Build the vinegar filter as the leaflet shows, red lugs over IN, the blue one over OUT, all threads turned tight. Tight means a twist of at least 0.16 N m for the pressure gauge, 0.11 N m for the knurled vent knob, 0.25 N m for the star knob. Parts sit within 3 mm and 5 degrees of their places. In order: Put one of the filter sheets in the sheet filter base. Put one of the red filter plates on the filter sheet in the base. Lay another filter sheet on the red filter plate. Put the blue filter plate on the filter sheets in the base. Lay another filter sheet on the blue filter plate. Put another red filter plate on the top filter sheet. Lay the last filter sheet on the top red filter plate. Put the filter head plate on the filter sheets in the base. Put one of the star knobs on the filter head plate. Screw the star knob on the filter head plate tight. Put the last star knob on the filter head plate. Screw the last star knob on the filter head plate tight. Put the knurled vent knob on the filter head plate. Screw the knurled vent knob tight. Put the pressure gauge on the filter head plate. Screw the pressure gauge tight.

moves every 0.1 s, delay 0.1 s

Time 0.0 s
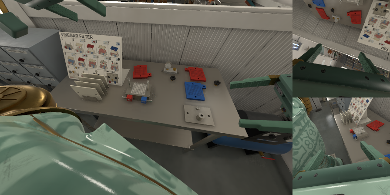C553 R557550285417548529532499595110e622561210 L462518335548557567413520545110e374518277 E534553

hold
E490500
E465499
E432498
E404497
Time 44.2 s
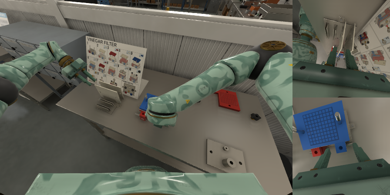C552 R517605302513594533592501461067e576533306 L427597350565571472539501592025e394549293 E500552

R504452513499500499500 L513514494
R507452517 L509510495500500500500
R507458518 L506505497500500500474
R505469514
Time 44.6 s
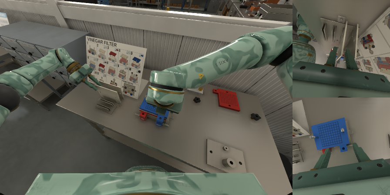C552 R519586306513594532592500462067e581521303 L433603347564571472539501592025e393553291 E500552

R503481509
R501491504 L500500500
hold
hold
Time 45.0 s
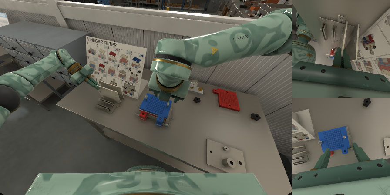C552 R520577311513594532592500462067e584515301 L434604347565571472539501592003e393554291 E500552

hold
hold
L500494499
L500487499
L500474499
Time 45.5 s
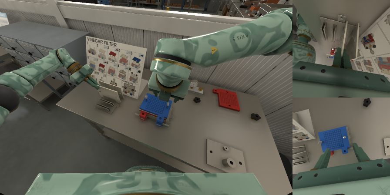C552 R520577311513594532592500461067e584515301 L434602347564571472539501592003e393553290 E500552

L500463499
L501453499
L503449497
L508455492501501498500
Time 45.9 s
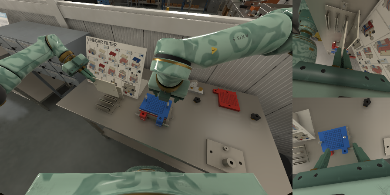C552 R520577311513594532592500461067e584515301 L434586347564571472539501592003e390547290 E500552

L514466486504501496500
L521480478508502493500
L526491471511502490500
L531499466516503486500
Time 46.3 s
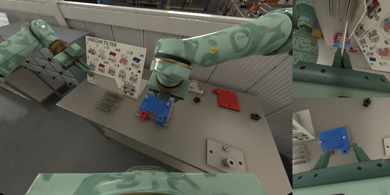C552 R520577311513594532592500461067e584515301 L441574340569569477540490591003e384544285 E500552

L534503465521503483500
L538506466525502482500
L542508469529501482500
L546511475532500482500
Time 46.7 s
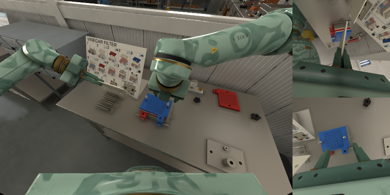C552 R520577311513594532592500461067e584515301 L456575326583556495537453580003e374554269 E500552

R501500500 L551513480533499483500
L554515487534497485500
L556516493534495487500
L556518498532494489500
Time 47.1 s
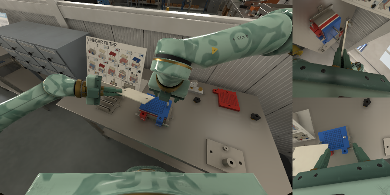C552 R520577311513594532592500461067e584515301 L478581318593531519519414547003e372565259 E500552

L551518502529493491500e532549502
L541518503523494493500
L530517502516495495500
L517514501509497498500
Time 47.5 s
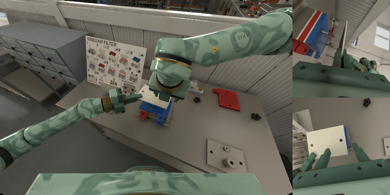C552 R520576311513594532592500461067e584515301 L498587319594508534504401512003e384584259 E500552

L507510501
L502506500501499500500
L500502500
hold
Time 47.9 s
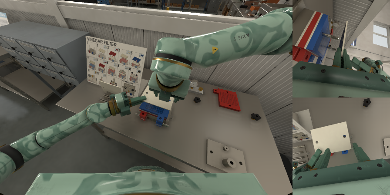C552 R520576311513594532592500461067e584515301 L501591319593505537503400506003e389589258 E500552

hold
L500500499
L500502499
L499504499
L498505499
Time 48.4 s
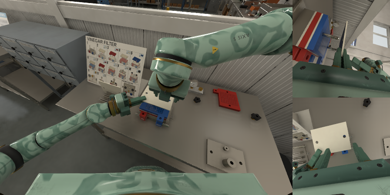C552 R520576311513594532592500461067e584515301 L501591319593505537503400506003e389589258 E500552

L499505499500499500500
L500505499
L500505499
L500506499
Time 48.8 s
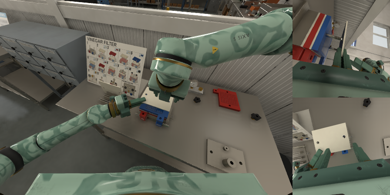C552 R520576311513594532592500461067e584515301 L500594319592505538503400506003e389590256 E500552

L500505500
L500503500
L500502499
hold
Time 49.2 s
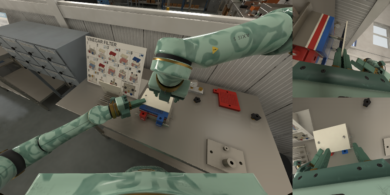C552 R520576311513594532592500461067e584515301 L500596319592505538503400506003e390592255 E500552

hold
hold
L500502500497500501500
L500505501495500502500
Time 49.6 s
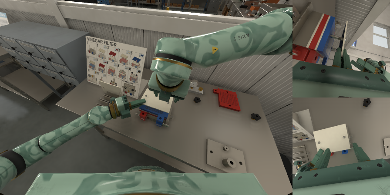C552 R520576311513594532592500461067e584515301 L500596319592505538503400507003e390592255 E500552

L500508501493501503500
L500510500491501504500e495489511
L500510500493500503500e497492508
L500507500497500501510
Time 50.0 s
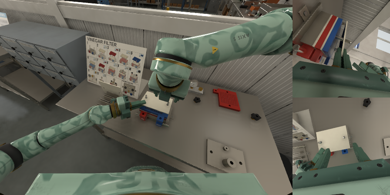C552 R520576311513594532592500461067e584515301 L500600319592514536508402518003e389588259 E500552

L500504500499500500509
L500501500500500500500
hold
hold
hold
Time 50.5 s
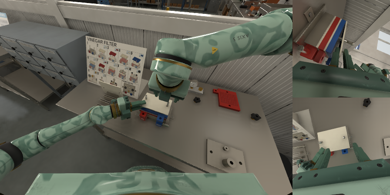C552 R520576311513594532592500461067e584515301 L500602319592515536508402519012e388588260 E500552

R506501502499503500494 L496499498
R514503506499506501500 L490498496500500500513
R526507512498511502500 L482496493
R537511517498516502500 L474494492498500501500
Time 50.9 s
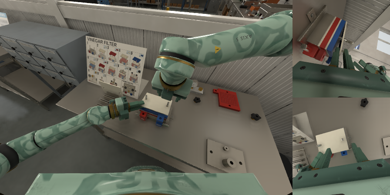C552 R524577313514594530590501456061e587516300 L497601318592515536508402519025e387587258 E500552

R547514522498520502500 L465493497493501503500
R553515525498522503500 L459491506488502505500
R556516526498524502500 L456489518481503508500
R556515526498524501500 L456489528476503511500
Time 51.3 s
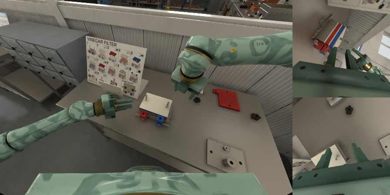C552 R545584322518596521572502431061e603522293 L481599319592525532514406532025e377578253 E500552

R557516526498524500500 L453488535473502513500
R556515526499524500500 L452487537472501515500
R556515527499525500500 L450486537471499516500
R556515527499524499500 L451487536472498517500
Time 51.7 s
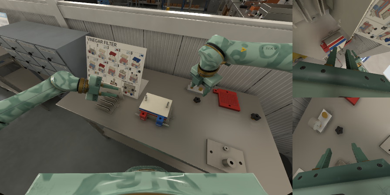C552 R570591333523597511543500410061e614528285 L462594334584552514533430564025e374564263 E500552

R557516527500524498500 L451487536473496518500
R556515527500524497500 L454487535476495519500
R556515527500524496500 L458487532479495518500
R555514526501523496500 L463489528481495517500
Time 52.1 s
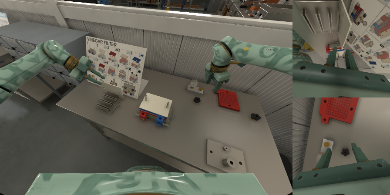C552 R594598344527596500508497400061e616532283 L441589349567574494542469585025e381552280 E500552

R552514525501522496500 L469493523485496515500
R549513524501521496500 L477497517489496513500
R540510520501517496500 L487503510492497510500
R532507517502513496500 L495508505495498507500
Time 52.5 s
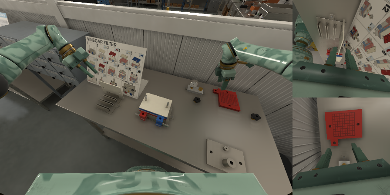C552 R617604354530595490475497403061e611537288 L430587357553583481540495592025e394541294 E500552

R520505512502509497500 L501510501498499504500
R510502506501505498500 L503509499
R503500503
L501501499
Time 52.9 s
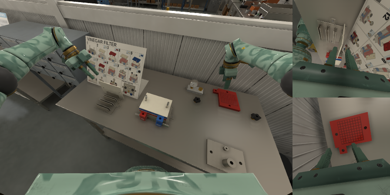C552 R625606358532594487464499407061e604541294 L430591358549585479539500592025e398541297 E500552

hold
R500499500
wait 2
R497506501
R495514502
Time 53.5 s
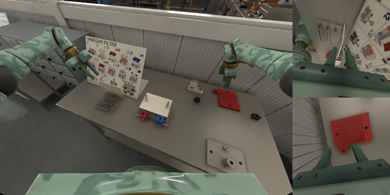C552 R625606358532594487464500407061e603541294 L430591358549585479539500592025e398542296 E500552

R492524502500501500500 L500499500
R490531502
R492531501
R495526501501500500500
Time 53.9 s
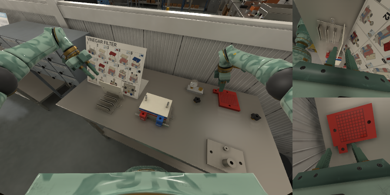C552 R622616359532594487464499407061e599547296 L430591358549585480539500592025e398542297 E500552

R498517501
R499510500
R500503500
hold
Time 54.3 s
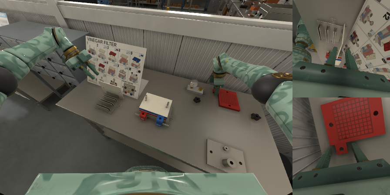C552 R620624360532594488464500407061e594552298 L430591358549585479539500592025e398542297 E500552

hold
R500500499500500500460
R500500499500500500460
R500499499500500500460
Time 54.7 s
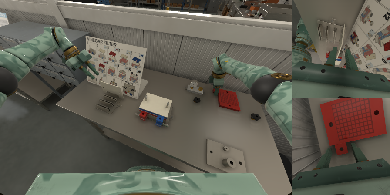C552 R620625360532594488464500407043e594552298 L430591358549585479539500592025e398542297 E500552

R500499500500500500469
hold
hold
hold
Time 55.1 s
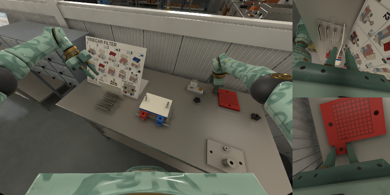C552 R620625360532594488463500407032e594552298 L430591358549585479539500592025e398542297 E500552

R500496499
R499491499
R497483498
R493476496
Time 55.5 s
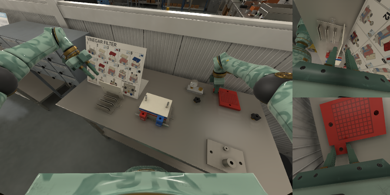C552 R620622360532594488464500407032e595551297 L430591358549585479539500592025e398542296 E500552

R484469492500498499500
R474465488500497500500
R463465483499495500500
R455466479499494500500
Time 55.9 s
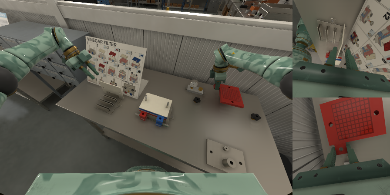C552 R612609357532594490467501406032e604542293 L430591358549585479539500592025e398542297 E500552

R449469477499492500500
R446473476498490500500
R443477475498488500500
R442480476499487500500e491482505
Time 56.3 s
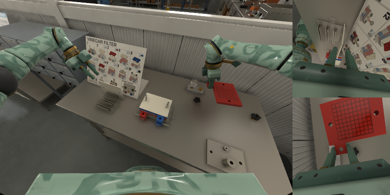C552 R590597347534594494480501402032e609533290 L430591358549585479539500592025e398542297 E500552

R441483475499485500500
R441485475499484500500
R440487475499482500500
R439489475499481500500
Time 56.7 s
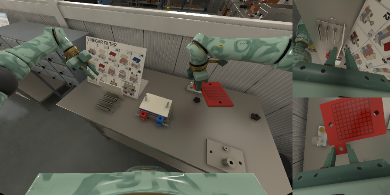C552 R565591338535594502502501400032e604527294 L430592358549585479539500592025e399542297 E500552

R438491475499480500500
R439492475499478500500
R439493476499476500500
R438495475499474500500
